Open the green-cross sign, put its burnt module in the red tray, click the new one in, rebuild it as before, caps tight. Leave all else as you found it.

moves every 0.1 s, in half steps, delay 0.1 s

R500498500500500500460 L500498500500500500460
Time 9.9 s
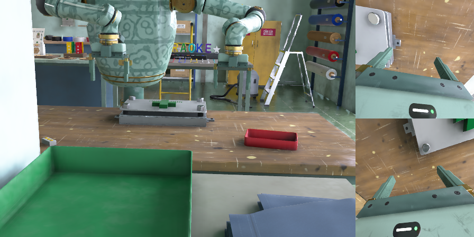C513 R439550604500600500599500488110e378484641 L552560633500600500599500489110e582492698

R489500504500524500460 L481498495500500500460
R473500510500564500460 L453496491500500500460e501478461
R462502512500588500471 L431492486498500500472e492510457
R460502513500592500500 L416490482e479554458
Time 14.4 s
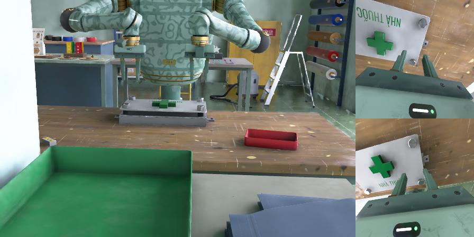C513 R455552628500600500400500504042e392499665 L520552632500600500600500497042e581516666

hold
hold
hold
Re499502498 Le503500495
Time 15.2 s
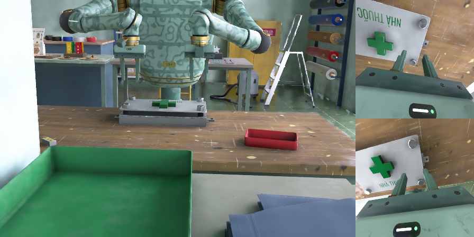C513 R455552628500600500400500504042e392500664 L520552632500600500600500496042e582517664

Re494514488 Le509502479
Re494516488 Le509504478
Re495518486 Le510504476
Re495518485 Le508504475
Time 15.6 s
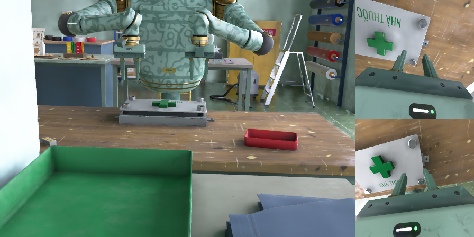C513 R455552628500600500400500504042e391503662 L520552632500600500600500497042e583518660

Re495518485 Le508504473
Re496520483 Le508504473
Re496520483 Le508504473
Re496520483 Le508504475
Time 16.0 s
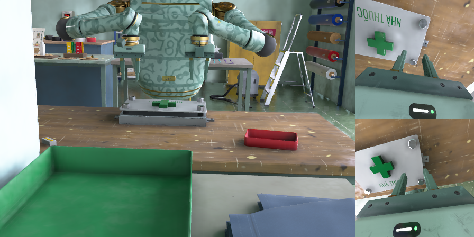C513 R455552628500600500400500504042e390507659 L520552632500600500600500497042e585519655

Re498520483 Le506502475
Re498520483 Le505502477
Re498518483 Le505504477
Re498518481 L501500502e505504479
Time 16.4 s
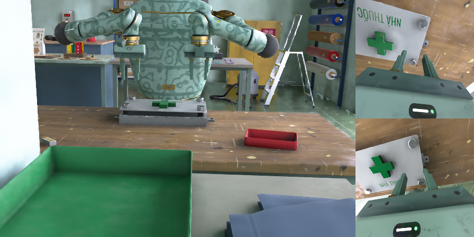C513 R455552628501600500400501504042e389512655 L520552632500600500600500497042e586519650

R498500500e498520481 Le505504479
Re500520482 Le503502478
Re500520482 L500500500e503504478
Re501518480 Le501504480
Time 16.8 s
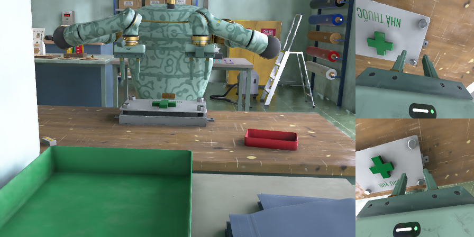C513 R455552628501600500400501504042e389516652 L520552632500600500600500497042e587520645

Re502518482 Le500504482
Re502514484 Le502502484
R500500502e501510488 L500500502e501502488
R500502502e502510490 Le500504492
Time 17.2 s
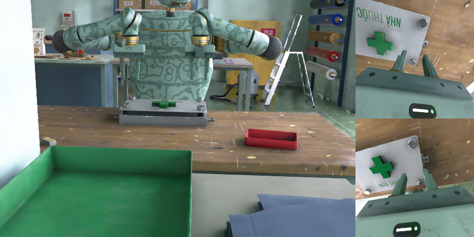C513 R455552628501600500400501504042e388519648 L520552632500600500600500497042e588521641

Re502508492 Le499504494
L500502500
R500502500
hold
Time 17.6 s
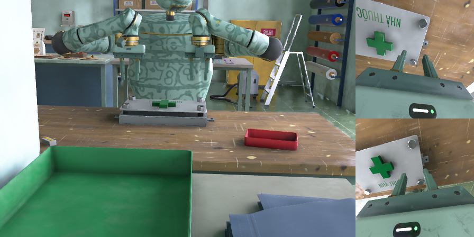C513 R455552628501600500400501504042e388521647 L520552632500600500600500497042e588522640

hold
hold
L500500498500544500500e502492500
L501500496500588498500e504484501
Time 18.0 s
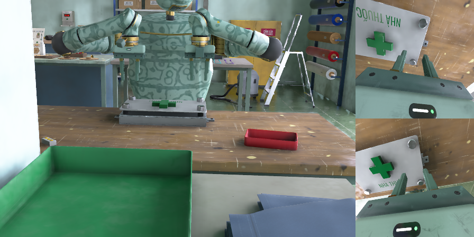C513 R455552628501600500400501504042e388521647 L520552632500600500600500494042e588522640

L501500494500608498500e505476503
L499500494500608500500e505480503
L499498494500610500500e504492501
L499500494500610500500e500498500
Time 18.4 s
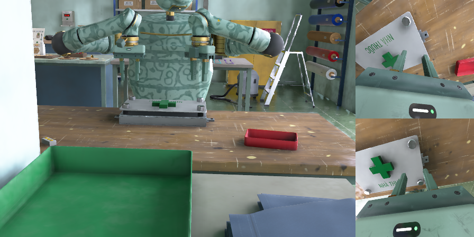C513 R455552628501600500400501504042e388521647 L520552630500600500569500427042e589518640

L499500494500610498500e500496500
L501500494500610498500e500496500
L501500494500610500500e500500500
L499500494500610500500e500504500
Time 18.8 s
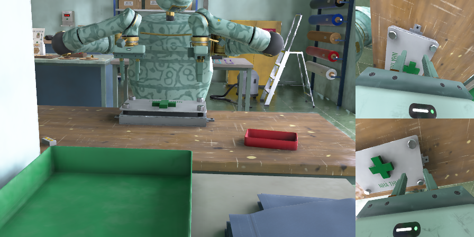C513 R455552628501600500400501504042e389521646 L520552629500600500496500400042e588517640

L499498494500610500500e498502500
L499498494500610500500e498500500
L501500494500610500500e500500500
L501500494499608498500e499504498
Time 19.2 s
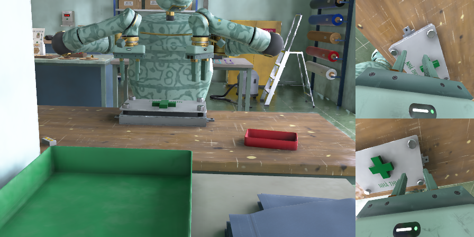C513 R455552628501600500400501504042e389521647 L520552627500600501426500432042e588517640

L501500494498608500500e498502500
L499500494500602500500e498502500
L501500496500566500500
L500500500500526500500
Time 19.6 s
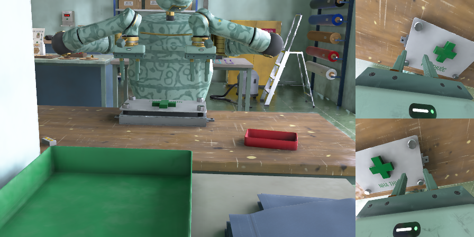C513 R455552628501600500400501504042e389521647 L520552626500600500400500499042e588518640

hold
L500498502500500500500
R500498498500506502500 L500498498500504500500
R496500472500536502500e503490497 L502500472500524500500e496500499
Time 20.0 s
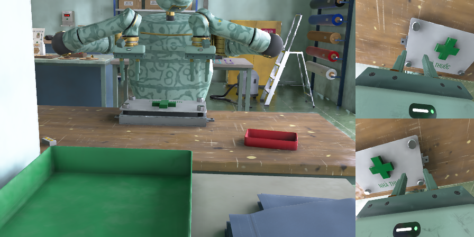C513 R455552628501600500400501504042e389521646 L520552626500600500400500505042e588518640

R494502447500570502500e505486497 L507506444500548500500e493504496
R490516436500596502500e507500496 L507518434500568500500e489522493
R491530440498608501500e510516494 L507534442500576500500e487538493
R493550457498612501500e505536497 L505554460498580500500e489558495
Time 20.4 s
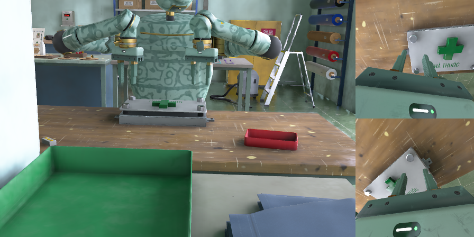C513 R453555618499600501416499554042e390520646 L521555615500600501409500540042e587520639

R496564474498614500500e502544500 L503566478498580500500e493568503
R498570489498614500500e497548505 L502572492498580500500e494572507
R500568498498612501500e498548508 L500568498498580500500
R500554502498598501500e499538506 L500552502500570500500
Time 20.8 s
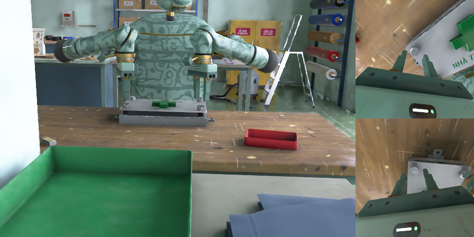C513 R452568613500600501483499598042e390528646 L522569611500600500446500584042e585533639

R500534502498580500500e499524506 L500534502500556500500e498532508
R500516502500548500500 L500516502500534500500e503508503
hold
L500500502
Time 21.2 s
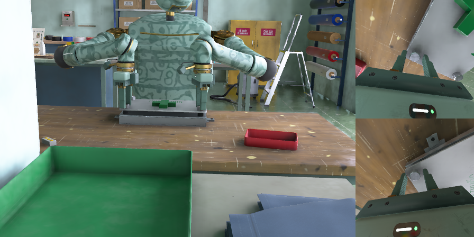C513 R452575613499600500530500595042e390534647 L522575611500600500477500597042e584541641

hold
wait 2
R500498502
R499498504
hold
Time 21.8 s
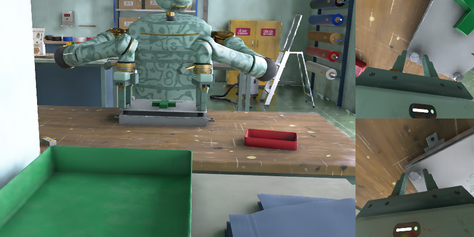C513 R452574613499600500530500595042e390534646 L522575611500600500477500597042e584541641

hold
hold
R500500500498502500460 L500498500498500500460
R500500500498502500460 L500498500498500500460
R502498500500500500460 L500498500500500500474
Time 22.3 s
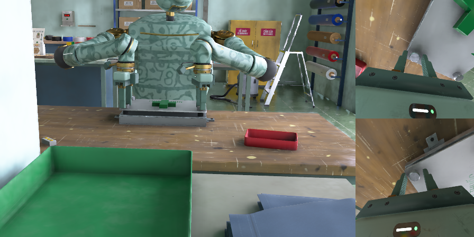C513 R452574613500600500530500595041e390534647 L522575611500600500477500597026e584541641

R501498502500492500500 L500500500500492500500
R501498502500452498500 L500498500500452500500
R501498502502406499500 L500498500500406502500
R500498502502382500500 L500498500500382502500
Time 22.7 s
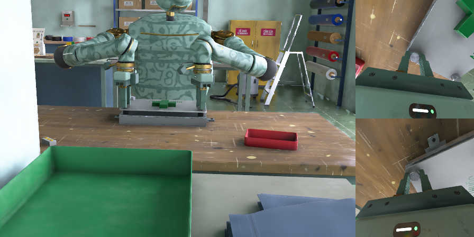C513 R452574613500600499518501598026e390533647 L522575611500600500465500594026e585540641

R501498502502376500500 L500500502500378500500
R501498504502376500500 L500500502500380500500
R499498504502376500500 L500500502500378500500e506470499
R499498504502378500500 L500500502500380502500
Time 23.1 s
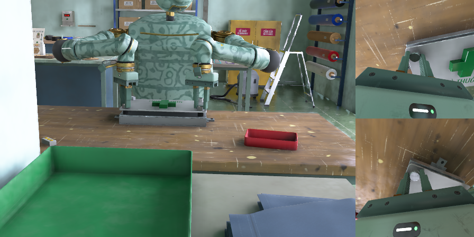C513 R452574612500600499437500578026e389527646 L522575611500600500406500534026e587532640

R499498504502378500500 L500500502500380502500
R499498504502378500500 L500500502500378502500
R499498504502378500500 L500500502500378502500
R499498504502378500500 L500500502500380500500
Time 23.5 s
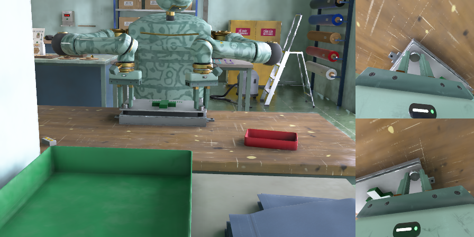C513 R453574612500600499400500502026e388521647 L522575611500600500413500450026e588525640

R497498503502378500500 L500500502500380500500
R497498503502378500500 L500500502500378502500
R497498503502378500500 L500500502500378502500
R497498503502378500500 L500500502500380500500
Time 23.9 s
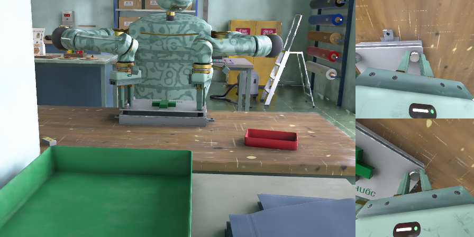C513 R453574612500600499434500425026e389516647 L522575611500600500482500402026e588517640

R497498503502378500500 L500500502500380500500
R497498503502378500500 L499500504500380500500
R495498503502378500500 L499500504500380500500
R495500503502380500500 L499500504500378500500
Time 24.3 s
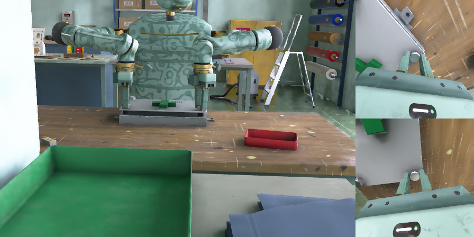C513 R453574613500600499515499401026e389511647 L522575610500600500564500423026e587510640

R495500503502378500500 L499500504500378500500
R495500503502378500500 L499500504500378500500
R495500503502378500500 L501500504500380500500
R496500501500378500500 L501500504500380500500
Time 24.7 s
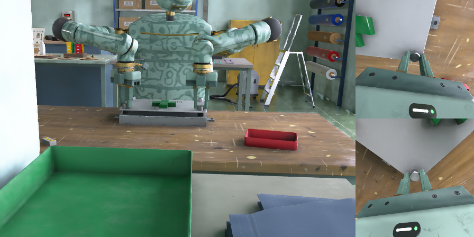C513 R453574613500600500585499448026e390507647 L522575610500600500600500500026e585503641

R496500501500386500500 L499500504500386500500
R496500501500428500500 L499500504500428500500
R498500501500470500510 L499500504500472500510
hold
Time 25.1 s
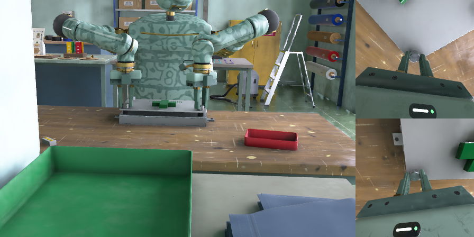C513 R453574613500600500598500519026e391505647 L522575610500600500574500567026e583496642

R498498501
hold
R500498502500508500500 L500500500500508500500
R500500502500548502500 L500500500500548500500
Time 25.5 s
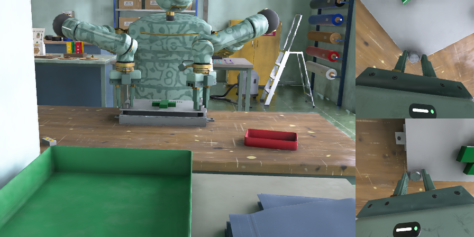C513 R452574613500600500598500522036e390504647 L522575611500600500573500569036e583496642

R500500500500592502500 L500498502500594500500
R502498500500616500500 L500498502500618500500
R501498502500622500500 L500498500500620500500
R500500502500622502500 L500500500500620500500
